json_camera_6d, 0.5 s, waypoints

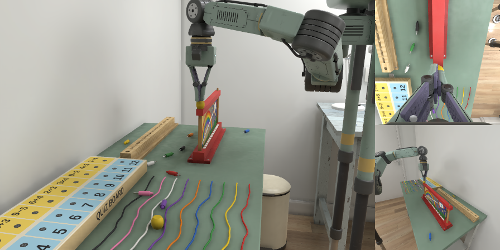R 39 -90 1112, -1 97 24, 98 6 -21, 0. Base. Camera 1145, 0 -97 -23
{"arm": {"position": [0.039, -0.090, 1.112], "rotation": [0.217, -0.228, 0.949, 0.976, 0.059, -0.209], "gripper": 0.000}, "base": [0.000, 0.000, 0.000]}

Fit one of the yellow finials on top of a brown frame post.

{"arm": {"position": [0.039, -0.094, 1.111], "rotation": [0.217, -0.233, 0.948, 0.976, 0.054, -0.210], "gripper": 0.033}, "base": [0.000, 0.000, 0.000]}
